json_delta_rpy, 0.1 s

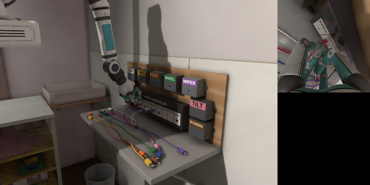R 644 109 101, 59 7 -81, 13 -99 1, 21, tips 0 -21 146, -20 6 99, 15 14 148, -9 12 146, 10 3 129. Base. Camera 85 -833 415, 51 83 -24, 85 -53 -2

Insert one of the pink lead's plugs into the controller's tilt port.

{"arm": {"position": {"x": -1.0, "y": 0.9, "z": 1.5}, "rotation": {"roll": 0.0, "pitch": 0.0, "yaw": 1.5}}}
